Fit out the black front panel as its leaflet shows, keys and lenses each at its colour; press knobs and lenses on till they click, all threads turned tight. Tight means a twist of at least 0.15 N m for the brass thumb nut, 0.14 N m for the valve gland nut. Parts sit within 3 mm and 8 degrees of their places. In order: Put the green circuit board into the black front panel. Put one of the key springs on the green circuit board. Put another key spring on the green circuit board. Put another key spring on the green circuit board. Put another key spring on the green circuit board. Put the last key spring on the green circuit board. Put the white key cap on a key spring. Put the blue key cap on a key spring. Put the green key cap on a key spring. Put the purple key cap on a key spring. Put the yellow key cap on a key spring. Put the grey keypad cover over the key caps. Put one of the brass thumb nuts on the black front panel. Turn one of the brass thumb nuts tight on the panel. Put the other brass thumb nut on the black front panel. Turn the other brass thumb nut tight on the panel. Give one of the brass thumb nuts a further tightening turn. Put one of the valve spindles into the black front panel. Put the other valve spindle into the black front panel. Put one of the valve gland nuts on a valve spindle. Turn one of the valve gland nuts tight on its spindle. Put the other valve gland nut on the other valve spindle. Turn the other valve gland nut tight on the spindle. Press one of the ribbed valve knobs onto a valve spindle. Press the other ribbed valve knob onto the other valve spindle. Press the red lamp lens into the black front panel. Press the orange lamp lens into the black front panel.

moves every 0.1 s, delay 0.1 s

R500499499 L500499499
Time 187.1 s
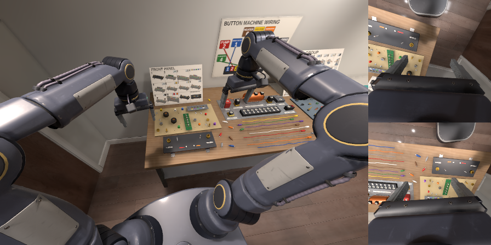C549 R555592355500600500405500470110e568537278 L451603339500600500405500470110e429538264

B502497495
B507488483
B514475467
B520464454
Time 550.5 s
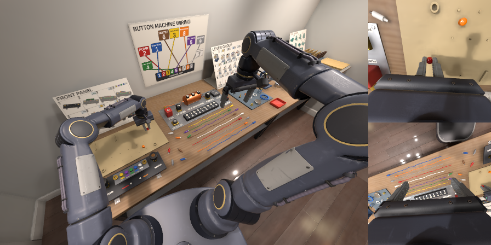C549 R555591355500600500405500470110e568537278 L438661375500600501415500448015e412577303

L496483452e480468467
L496494446e481471466
L496498445e484474466
L497499445e487476465
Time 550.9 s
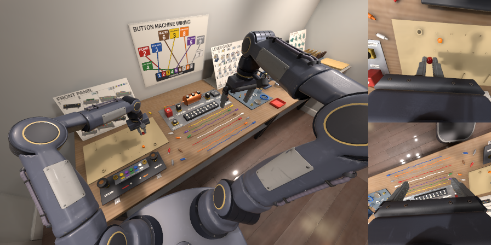C549 R555592355500600500405500470110e568537278 L436654355500600501415500448015e404563288

L497500445e490478465
L496500444e493478464
L496500445e495479463
L497500446e498481463
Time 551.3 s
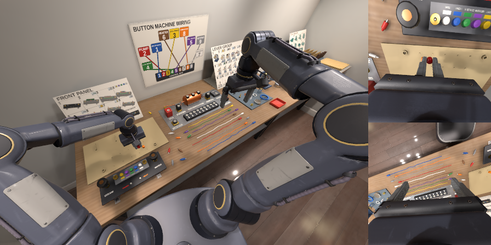C549 R555591355500600500405500470110e568537278 L435654332500600501415500448015e400553272

L497500446e501482462
L497499446e504482460
L497500446e506483460
L497506449
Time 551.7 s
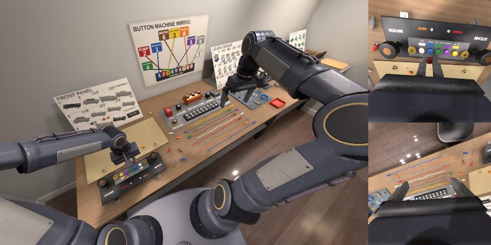C549 R555591356500600500405500470110e568537278 L433654309500600501415500448015e402545254

L497512456
L498518472
L500520489
L500517497
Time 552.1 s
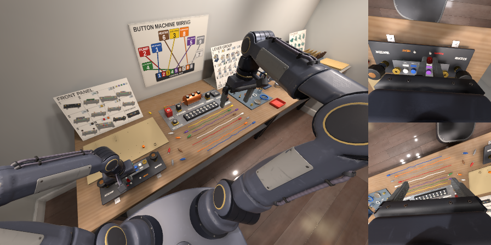C549 R555591356500600500405500470110e568537279 L432660294500600500415500448015e402544252

L500509499
hold
L500500499
hold
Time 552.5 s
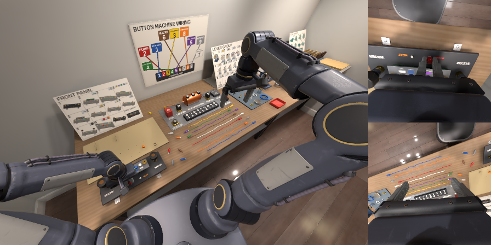C549 R555591356500600500405500470110e568537279 L433664294500600500415500448015e402545254

hold
L500502499
L500504499500499500500
L500504500
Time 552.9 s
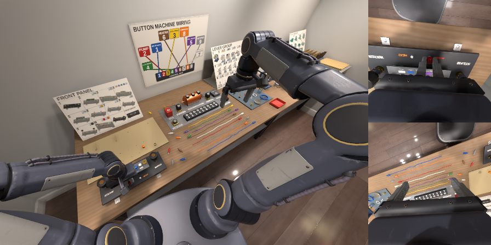C549 R555591356500600500405500470110e568537279 L432665294500600500415500447015e401546255

L501505500
L500505499
L500505499
hold
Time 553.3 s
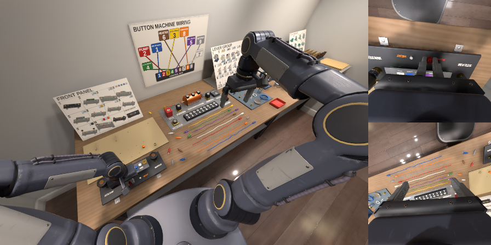C549 R555591356500600500405500470110e568537279 L432667294500600500415500447015e401547258

hold
hold
hold
L500506499
L500510499
